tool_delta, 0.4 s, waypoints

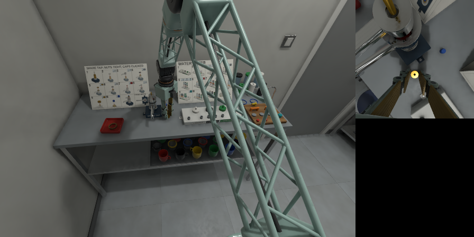R -67 710 785, 0 100 0, 62 0 79, 32. Camera 737, 0 69 72, 100 0 0

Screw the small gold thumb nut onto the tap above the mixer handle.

R500500500500500500468
